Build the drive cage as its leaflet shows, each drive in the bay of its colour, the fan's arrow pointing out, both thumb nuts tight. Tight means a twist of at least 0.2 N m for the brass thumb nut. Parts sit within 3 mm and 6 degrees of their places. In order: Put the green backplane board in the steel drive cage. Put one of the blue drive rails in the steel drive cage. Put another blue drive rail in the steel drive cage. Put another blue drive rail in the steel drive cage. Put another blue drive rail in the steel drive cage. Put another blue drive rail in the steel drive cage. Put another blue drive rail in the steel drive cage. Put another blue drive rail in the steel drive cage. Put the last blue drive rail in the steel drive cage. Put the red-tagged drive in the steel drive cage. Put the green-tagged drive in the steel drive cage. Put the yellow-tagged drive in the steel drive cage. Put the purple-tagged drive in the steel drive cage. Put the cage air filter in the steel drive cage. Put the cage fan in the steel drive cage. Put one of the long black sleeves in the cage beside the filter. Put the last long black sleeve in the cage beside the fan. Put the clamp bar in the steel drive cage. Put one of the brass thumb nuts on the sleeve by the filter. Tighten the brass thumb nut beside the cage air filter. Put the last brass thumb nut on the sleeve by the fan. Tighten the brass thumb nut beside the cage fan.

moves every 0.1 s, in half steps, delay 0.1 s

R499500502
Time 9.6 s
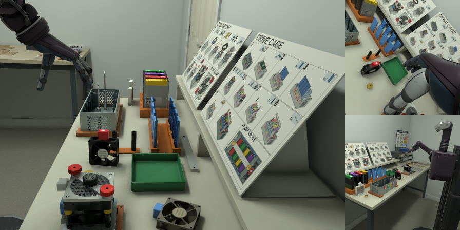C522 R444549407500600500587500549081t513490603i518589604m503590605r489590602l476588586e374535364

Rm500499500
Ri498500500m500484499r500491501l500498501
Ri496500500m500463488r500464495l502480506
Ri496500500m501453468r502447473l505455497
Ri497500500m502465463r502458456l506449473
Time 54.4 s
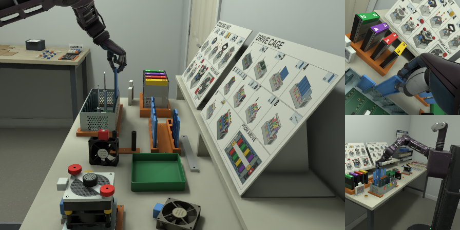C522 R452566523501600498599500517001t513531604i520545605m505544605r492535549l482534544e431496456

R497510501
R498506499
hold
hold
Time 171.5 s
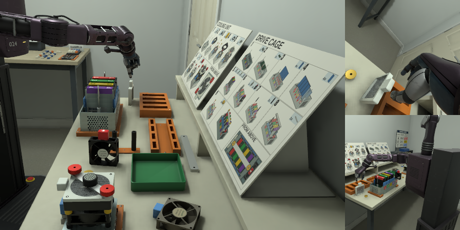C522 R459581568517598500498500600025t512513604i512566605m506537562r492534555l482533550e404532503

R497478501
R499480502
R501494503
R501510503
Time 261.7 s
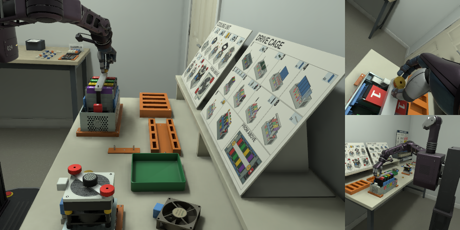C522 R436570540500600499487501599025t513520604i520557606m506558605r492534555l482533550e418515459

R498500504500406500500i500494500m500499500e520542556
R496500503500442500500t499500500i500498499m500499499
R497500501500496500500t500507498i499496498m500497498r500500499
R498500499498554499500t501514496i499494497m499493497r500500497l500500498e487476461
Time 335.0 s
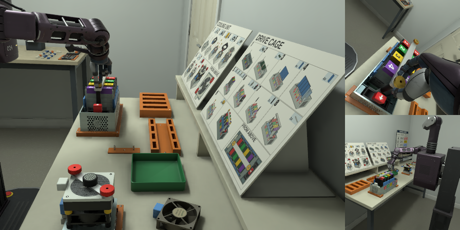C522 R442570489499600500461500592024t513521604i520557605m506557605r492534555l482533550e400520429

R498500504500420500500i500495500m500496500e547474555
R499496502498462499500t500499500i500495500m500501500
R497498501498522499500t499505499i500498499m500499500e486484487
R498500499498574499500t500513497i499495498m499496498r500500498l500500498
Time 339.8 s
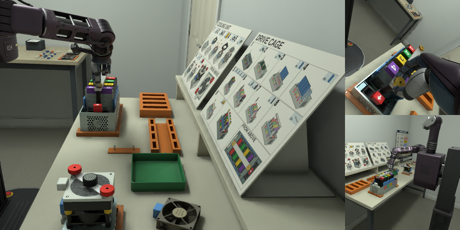C522 R441570490499600500473500596018t513523604i521552605m506555605r492534552l483534547e400515429

R502500501498556499500t501517495m499490496r500500498l500500498e465488471
R500500500498590499500
R500500500499600497500r500500498l500500498
R500500500501598498500
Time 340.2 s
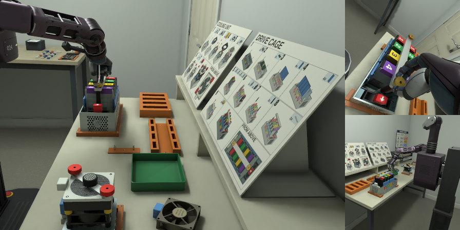C522 R441570490499600498521502598018t514523604i521553606m505555605r492534550l482534545e392513423

R500500500501594498500
R500500500501590498500r499501498l500501499e477506483
R498500499500590500500
R499500497500596500500
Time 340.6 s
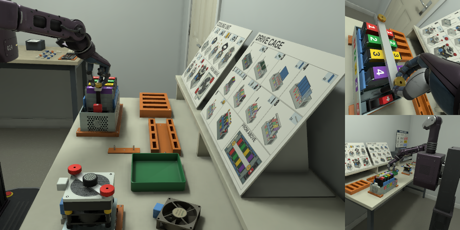C522 R441570490498600499580502560018t514524604i521553606m505556605r491535548l482534543e388513420

R500500500499602497500
R500500500499608497500
R498500499499612497500e562470560
R498500499498614499500e569434585
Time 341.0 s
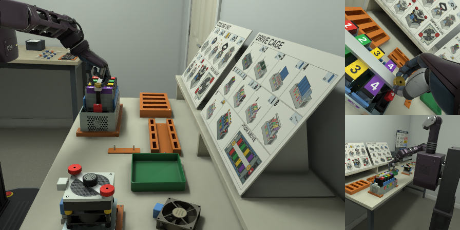C522 R442570490499600500600501500018t514524604i521553606m505555605r491535547l482535543e396510427

R497500501498612499500e566404615
R498500499496614498500e554392635
R496498498496604498500t500511497i498492498m500492497r500501500e537408630
R496498498496570498500t500503499i499498499m500498499e518442590
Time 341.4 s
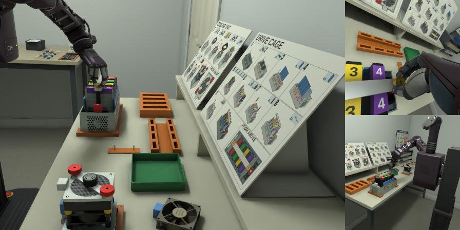C522 R442570490500600500568500427018t514523604i521553606m505555605r491535547l482535543e407491451

R496498498498522499500t500499500i500501500m500502500r500499500e502466543
R496500498500462500500t500497500i500504500m500504500r500499500e484480488
R496500500502416501500t500496500i500507500m500506500e467502434
R495500502501392503500t498493500i500510499m500506500r500500503l500499503e458544388
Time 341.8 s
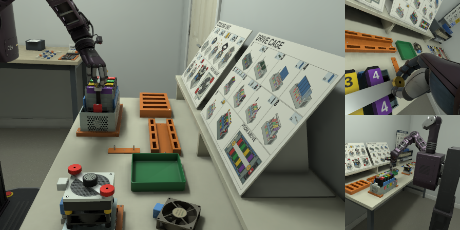C522 R442570489499600499581500442026t515520604i521557606m505559605r491534548l482535543e405487451

R496498505502384501500t498495500i499506500e447584363
R498498504503384499500t498498500r500499506l501498503e437606365
R501498503501386498500i499499500l501499504e435610388
R499498502501388498500r500500504e439586418
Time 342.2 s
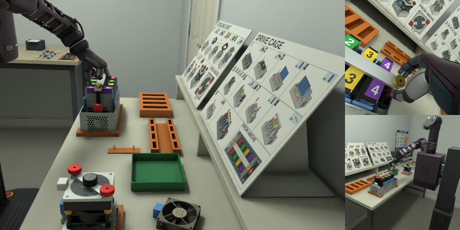C522 R441571490497600499599503516035t513515605i520563606m505563605r492533553l482532547e394504427

R500496500501392498500r500500502
R502496501504398497500l500500501
R504494502504404495500e487528485
R504496502504406497500e503548493
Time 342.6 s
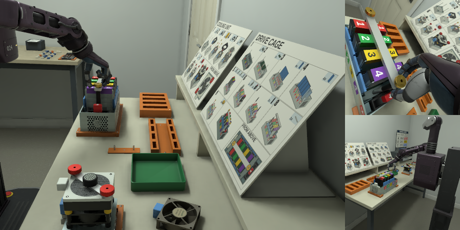C522 R441571489499600498565502576034t512516605i520562605m505563605r492533555l482532549e388511421

R502498501503404499500
R499500502502398501500t500505500i500495500m500495500
R498498504502392501500
R498498504502388501500t500505500i500495500m500495500
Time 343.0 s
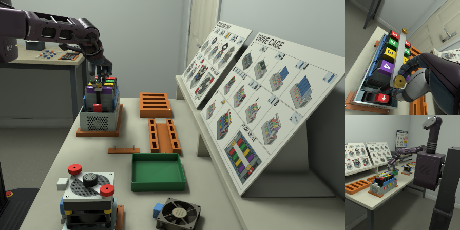C522 R442570489499600499501501600027t513519605i520559605m505559605r492533555l482532550e395518424

R498498504502388501500t500504500i500495500m500495500e566504562
R498500504502400501500t500504500i500495500m500495500e557486562
R499498502500436500500t500504500i500494500m500499500e538476546
R497498501498484499500t500502499i500499499m500499499
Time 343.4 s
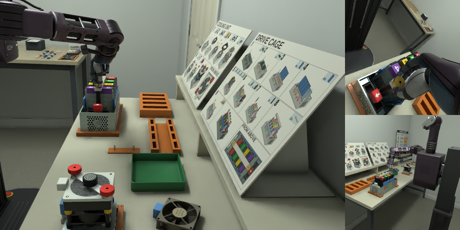C522 R442570490499600500441499580021t513521605i520555606m505556606r492533555l482532550e405517435

R497498501498544499500t500509497i499496498m500496498r500500499e473488472
R498500499498588499500t500514496i499494498m500493498r500500497l501500498
R498498499499608497500
R497498501499610497500t502514496i499492498m499492497e437484446
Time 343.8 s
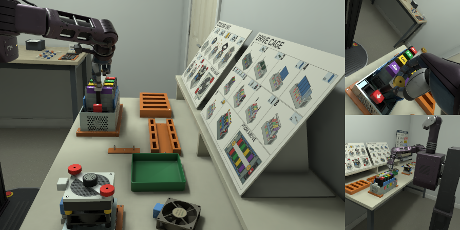C522 R442570489499600498493501600019t512524604i520555605m506556606r492533553l483532548e398515427

R499498502501604498500t503515496i499491497m499491496r500500498l500500498
R499498502501598498500t503516495i498490497m499490496r500500498
R497498501501592498500m500491497r500500498l500500498
R497498501501590498500r500500498l501501498e478500485
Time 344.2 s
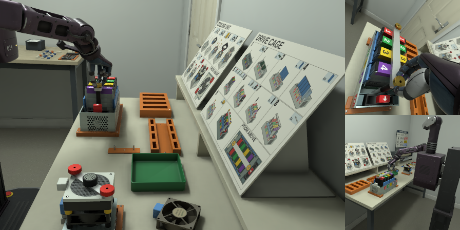C522 R442571489499600499550502587018t512524604i520555605m505555605r492533551l482532546e389511421

R496500503500590500500r500500498e492522489
R499498502500596500500e507526499
R499498502499604497500r500501498l500501499
R499498502499610497500
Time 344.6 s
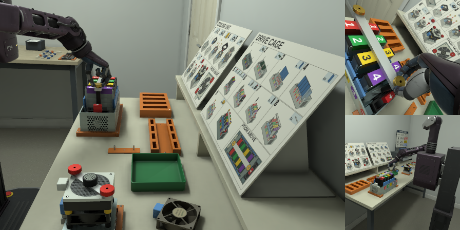C522 R442571489498600499593502538018t512524604i520555605m505555605r492534549l483534544e390514421

R499498502499612497500e563476558
R498500504498614499500e571434584
R498500504498612499500r500501499l500501499e567388617
R497498501496612498500e552374639
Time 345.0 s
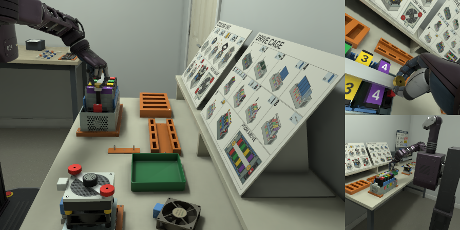C522 R442571490499600501593501463018t512524604i520555605m505555605r492534548l482534543e403502437

R498496499496606498500t502511497i499493498m500494498e537398634
R498496499496570500500t501503499i500498499m500498499l500499501e519442591
R498498499497524501500t500499500i500501500m500501500r500499501e502466543
R498498499500462500500t500497500i500504500m500503500e481480489
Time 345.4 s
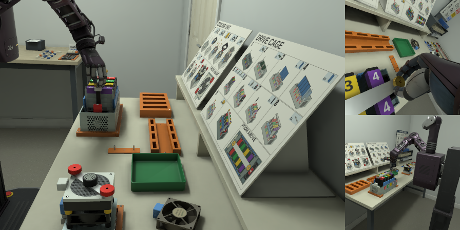C522 R442571490499600499564500423021t512522604i520555605m505556605r492535548l482534544e408488456

R497498501500416500500t500496500i500506500m500506500
R495498502502390501500t500494500i500507500m500507500r500499502l501499502e455540389
R496500503502384501500m500504500r500500505l500499504e448584361
R499500502500386500500t500498500i500502500e439608361
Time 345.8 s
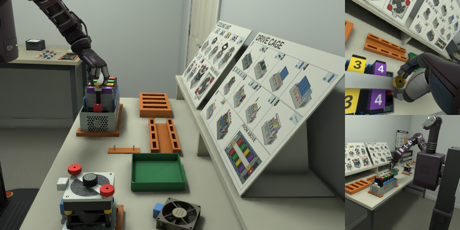C522 R441570490498600500598502479033t512516604i520562605m505562605r492533550l482533546e400494438

R499498502501388498500r500500503l500500503e436608391
R499498502501390498500r500500502e439584418
R498498499501394498500
R500498500501400498500r500500502l500500501
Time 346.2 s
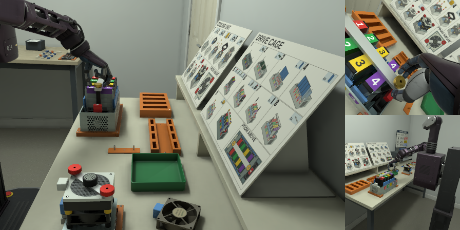C522 R441571489498600498581502558034t512516604i520563605m505562605r492534554l482533549e389510422

R504496502503406499500l500500501e491532487
R504496502503406499500l500500501e503546493
R500500500502404501500
R499500502502398501500t500505500i500495500m500495500
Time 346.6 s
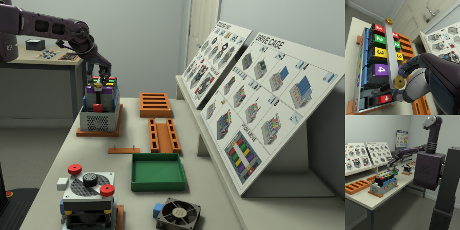C522 R442571489499600498537502593034t512516604i520563605m505562605r492534555l482533550e390516421

R498498504502392501500
R498498504502390501500i500495500m500495500
R498500504502388501500t500504500i500495500m500495500e566506562
R498500504502398501500i500495500m501500500e562486566
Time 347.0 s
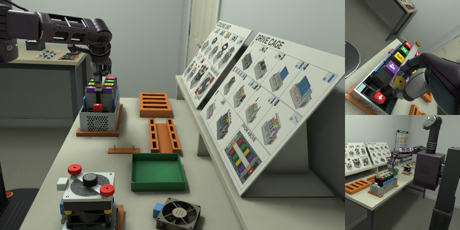C522 R442570489499600499463500593023t512521604i520557605m505557606r492534555l482533550e401519430

R498498504500434500500t500504500i500495500
R499498502498484499500i499498499m500498499e507484512
R498500499498544499500t501511497i499496498m499493498r499500498l500500499
R497498501499576497500t501512497i499495498l501500498e456488453
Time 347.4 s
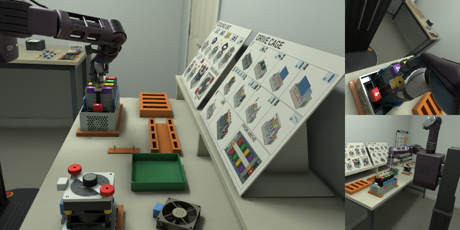C522 R442571489499600499455500590020t512523604i520555605m505555605r492534554l482533549e404516434

R497498501501558498500t501510497r500500497
Rt502511497i499494499m500494498l501500498
Rt503513496i499493498m500493497r500500498l501500498
Rt503511497i499495499m500495498r500500498l500500498
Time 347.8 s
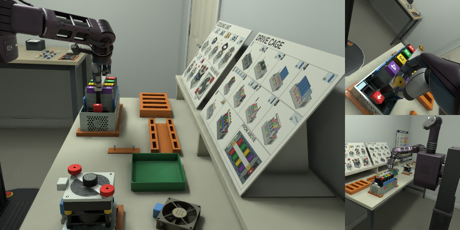C522 R442571489499600500472500596019t512523604i520554605m505555605r492533552l483533547e400515429

R497498501500502500500t502511497r500500498l500500498
R497498501500532500500r500500498l500500498
R497498501498572499500r500500498
R497498501498596499500e445482457
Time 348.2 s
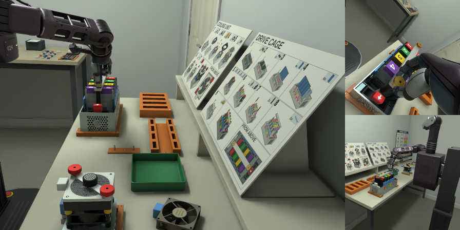C522 R442571489499600499494501600019t513523604i520555605m505555605r492533550l482533545e396515426

R497498501501598498500t501512497i499493498m500494498r500501498l500501499
R497498501501594498500t502514496i498492497m500493497
R496498503500590500500t502515495i498491497m500492497l500501499e474496484
R496498503500588500500r499501499l500501499e485510489
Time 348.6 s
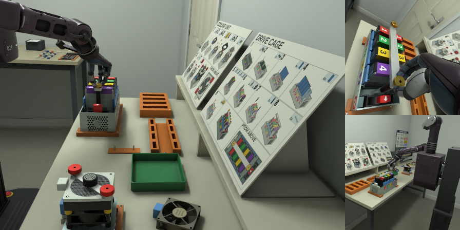C522 R442571489499600499557501582019t512524604i520555605m505555605r492534548l482534544e388511421

R497498501498590499500
R499498502498598499500r500501499
R499498502499606497500
R499498502499610497500
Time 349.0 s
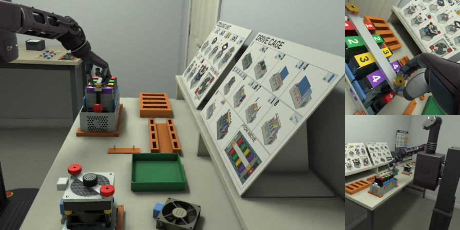C522 R442571490498600500595502530019t512524604i520555605m505556605r492535547l482535543e391512423

R499498502498610499500e565458568
R499498502498612499500e570422597
R499498502496614500500e563392624
R498498499496616500500e550392643
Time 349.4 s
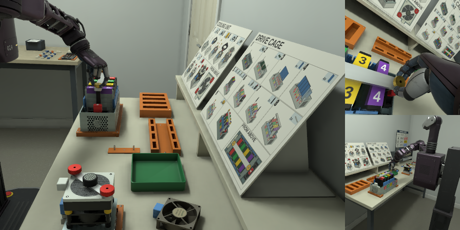C522 R442571490499600501589502455019t511524604i520555605m505556605r492535547l482535543e404499440

R498496499496592498500t502508498i499496499m500495499e529420617
R496496498496554498500t501500500i500501500m500499500e512454574
R496498498497496501500t502498500i500503500m500502500e492470523
R498498499499436502500t502496500i500504500m500504499e475490464
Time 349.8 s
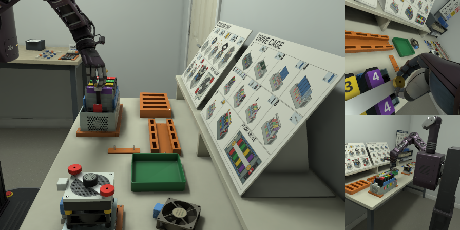C522 R442571489499600500566500425022t510522604i520556605m505556605r492535547l482535543e407487456

R497498501499396502500t502495500i500506500m500506500r500500501l500500501e460518411
R496498503500382500500t502495500r500499505l501498502e448558370
R496500503500380500500r500499504l500498504e439594361
R499500502501382498500t501498501l500499503e433608374
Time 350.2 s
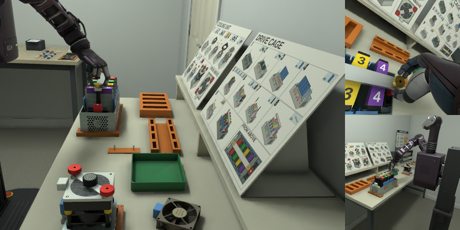C522 R441571490498600499600502491033t512517604i520562605m505562605r492534551l482533545e398496434

R500498500501388498500r500500502l500500502e438588410
R500498500501400498500l500500501
R500498500502408501500r500500502l500500501
R502498501502412501500l500500501e484530482
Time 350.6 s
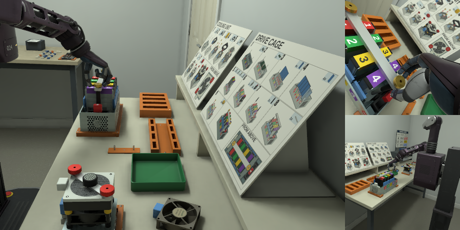C522 R441571489498600498581502559034t512516605i520562605m505562605r492534553l482533547e389507422

R502498501503414499500r500500502l500500501e497544488
R500500500503416499500r500500502l501500503e507550494
R499498502503440499500l500500501
R498498504501470498500l500500501
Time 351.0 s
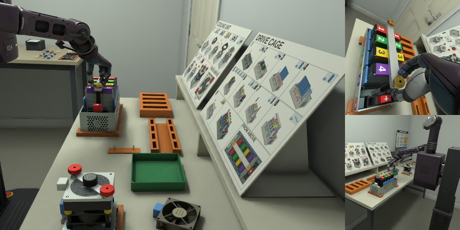C522 R442570489499600500538501592034t512516605i520562605m505562605r492534555l482533549e389515421

R498498504500492500500
hold
hold
R500500500
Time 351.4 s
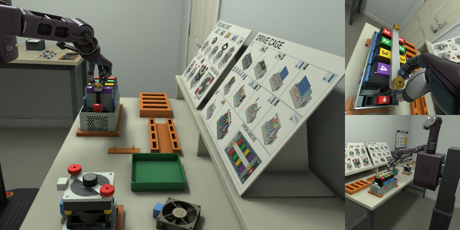C522 R442570489499600500537501593034t512516605i520562605m505562605r492534555l482533550e390515421

R502500501t500506500i500496500m500495500
hold
Rt500506500i500495500m500495500
Rt500505500i500495500m500495500
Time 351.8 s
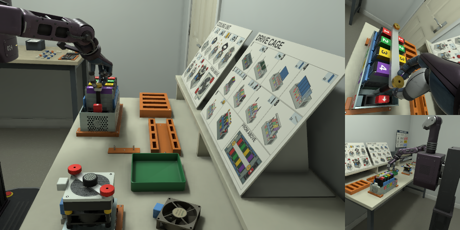C522 R442570489499600500537501593024t513521605i520558605m505557605r492534555l482533550e390515421

Rt500505500i500496500m500495500
Rt500500499m500495500
Rt501510497i499496499m500496498
Rt502520493i498491497m500492496r500500498l501500498
Rt502521493
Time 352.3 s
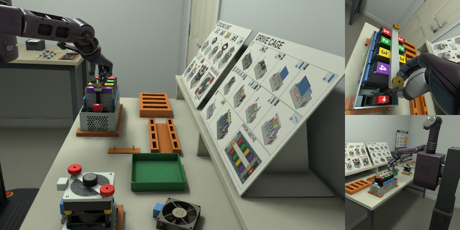C522 R442570489499600500537501593019t513523604i520555605m505554605r492534555l482533549e390515421

Rr500500498
R499498502498502499500m499492497r500500498l500500498
R499498502500514500500i499491497r500500498
R498498504500528500500i499490497m499491496r500500498l500500498
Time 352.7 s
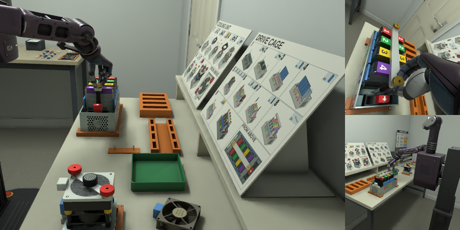C522 R442570489499600499540501592018t513524604i520556605m505554605r492534552l482533547e390515421

R499498502501536498500t502520493m500491496r500500498l500501498
R499498502499538497500t503521493r499500498
R499498502500538500500r499500498l500501498
R499498502500538500500t505522492i498490497m500489495r500501498
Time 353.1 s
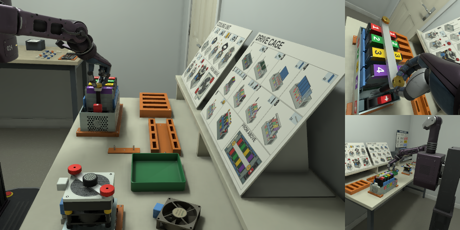C522 R442570489499600500564501577018t509524604i521555605m505555605r491534549l482534544e388514420

R500500500500538500500t507525490i498489496m499488494
R500500500498538499500t508525490r500501499l500501499
R500498500498538499500i497489496r500501499
R501498503500538500500t509524491
